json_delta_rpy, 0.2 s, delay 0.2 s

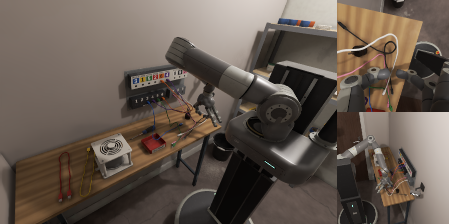R -119 -434 933, -5 -5 -100, -17 98 -4, 13, tips 0 -19 158, 30 125 157, 0 17 160, -30 124 157. Base. Camera 655 163 1562, -52 -66 -55, -81 58 7

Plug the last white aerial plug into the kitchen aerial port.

{"arm": {"position": {"x": 3.4, "y": -3.1, "z": -24.5}, "rotation": {"roll": 0.6, "pitch": -0.4, "yaw": -0.8}}}
